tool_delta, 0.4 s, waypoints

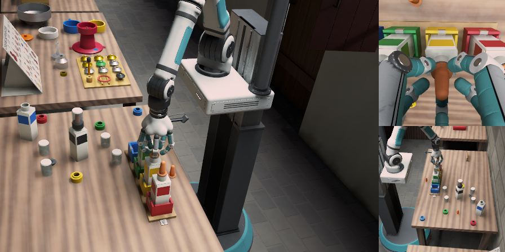R -19 892 1138, 0 100 0, -55 0 -83, 36, tips 0 -27 147, 24 -8 146, 15 21 146, -15 21 147, -25 -8 147. Base. Camera 1093, 6 56 82, 99 -11 0

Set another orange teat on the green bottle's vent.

R500491445500500504501t500499500i501500500m500501500r500501500l499500500 B500500500
